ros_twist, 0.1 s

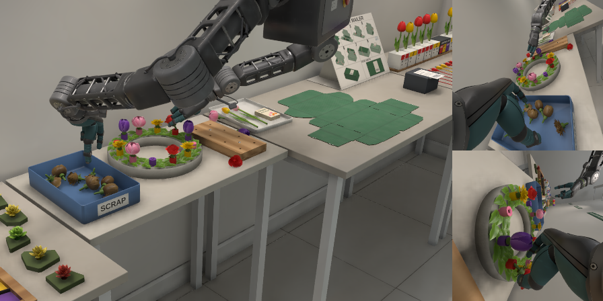R 434 -61 87, 70 -10 -71, 13 99 0, 26, tips 16 19 124, 15 75 125, 6 45 67, -10 42 59. L 418 398 166, 0 -1 -100, -32 95 -1, 48, tips 15 -4 124, 15 -89 125, 6 -44 74, -10 -41 66. Base. Camera -508 1560 866, 38 -82 -43, -90 -44 4

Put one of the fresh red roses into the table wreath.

right_twist: {linear: {x: 0.028, y: -0.014, z: -0.010}, angular: {x: 0.04, y: 0.13, z: 0.00}}
right_gripper: {position: 0.032}
right_thumb: {thumb_x: 0.000, thumb_y: 0.000, thumb_z: 0.000}
right_index: {index_x: 0.000, index_y: 0.011, index_z: 0.008}
right_middle: {middle_x: 0.000, middle_y: -0.002, middle_z: 0.011}
right_ring: {ring_x: 0.000, ring_y: -0.005, ring_z: 0.011}
left_twist: {linear: {x: 0.000, y: 0.000, z: 0.000}, angular: {x: 0.00, y: 0.00, z: 0.00}}
left_gripper: {position: 0.048}
left_thumb: {thumb_x: 0.000, thumb_y: 0.000, thumb_z: 0.000}
left_index: {index_x: 0.000, index_y: 0.000, index_z: 0.000}
left_middle: {middle_x: 0.000, middle_y: 0.000, middle_z: 0.000}
left_ring: {ring_x: 0.000, ring_y: 0.000, ring_z: 0.000}
cmd_vel: {linear: {x: 0.000, y: 0.000}, angular: {z: 0.00}}
